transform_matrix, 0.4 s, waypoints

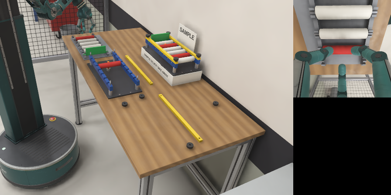R 12 493 77, 0 0 -100, -86 -50 0, 45, tips 0 -31 153, 27 15 153, -26 15 152. Base. Camera 1292 -710 756, -43 70 -57, 82 57 7
matrix: 0.505 -0.863 0.000 0.012 -0.863 -0.505 -0.001 0.493 0.001 0.001 -1.000 0.077; gripper: 0.045; thumb: 0.000 -0.031 0.153; index: 0.027 0.015 0.153; middle: -0.026 0.015 0.152
base: 0.000 0.000 0.000

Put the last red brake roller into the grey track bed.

matrix: 0.508 -0.860 0.047 0.008 -0.860 -0.510 -0.029 0.491 0.049 -0.025 -0.998 0.023; thumb: 0.000 -0.031 0.152
base: 0.000 0.000 -0.001
